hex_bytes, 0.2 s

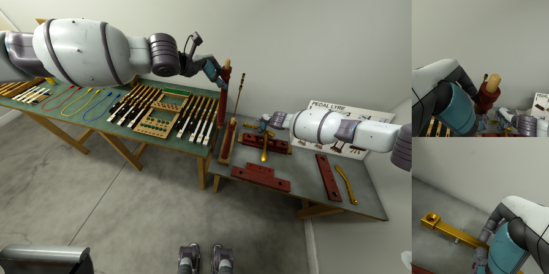R 385 754 628, -10 99 5, 32 -2 95, 3, tips 25 39 133, 27 70 136, 9 56 78. L 72 312 499, 73 68 -9, -11 -1 -99, 9, tips 22 -38 153, 23 -80 154, 9 -56 79. Base. Camera 789, 0 81 59, 100 0 0

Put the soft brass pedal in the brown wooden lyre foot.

80F7BB7127D67FB92CFFF800800800800800800800800800800800800800800800FFF800800800800800800800800800800800800
